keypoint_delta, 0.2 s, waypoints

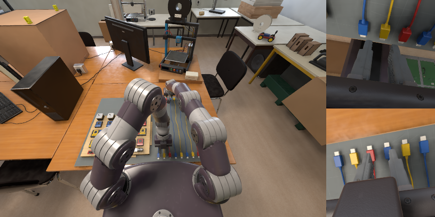R 49 687 677, -1 89 45, 100 0 3, 28. L 3 698 209, 3 89 -45, 100 -1 4, 28. Base. Camera 760, 0 79 62, 100 0 0

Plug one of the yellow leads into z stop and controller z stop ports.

R500500500 L500505504500496492500496492 B500500500
